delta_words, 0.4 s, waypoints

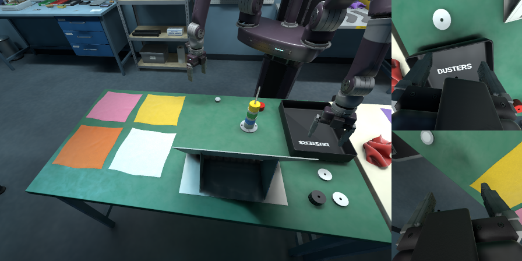R -12 539 871, -1 100 -1, -71 -1 -71, 94. L 495 570 435, -2 98 -17, -85 7 52, 94. Base. Camera 1503, -3 76 65, 100 4 0

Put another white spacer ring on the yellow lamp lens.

R right 0 L right 14 down 49 near 80 tipnear 16 ccw 20 tipleft 7 B500500500
